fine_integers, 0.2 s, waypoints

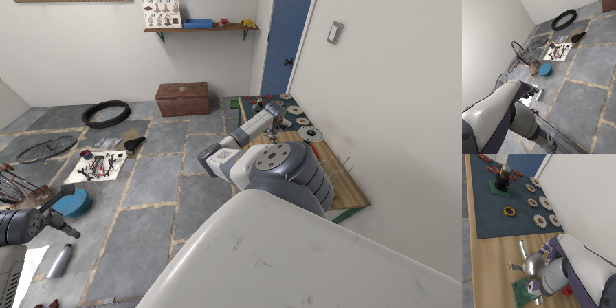R 191 -744 102, 0 0 -100, -18 -98 0, 38, tips 15 10 124, 15 83 125, 6 43 74, -10 40 64, -21 39 59. L 623 50 144, 0 0 -100, -100 0 0, 96, tips 15 12 123, 21 -106 124, 4 -106 125, -13 -107 122, -28 -104 102. Base. Head -61 49. Camera 88 -68 662, 32 -58 -75, -88 -48 0
19088,-74422,10194,-31255,2907,36,3840,1536,1000,12420,1511,8341,12531,646,4338,7361,-1015,4041,6418,-2147,3914,5856,62274,5021,14355,22216,-22202,-10,9600,1504,1195,12310,2111,-10563,12425,400,-10617,12531,-1256,-10692,12153,-2816,-10435,10223,0,0,0,-10684,8498

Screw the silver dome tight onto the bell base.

19005,-74488,10196,-31361,-1665,-38,3380,1538,1302,12417,1502,8042,12530,647,4345,7392,-1018,4062,6635,-2133,3925,5979,62269,5012,14359,22216,-22207,-9,9600,1502,1195,12310,2112,-10563,12425,400,-10616,12531,-1257,-10692,12153,-2816,-10435,10224,-7,-7,-4,-10667,8499
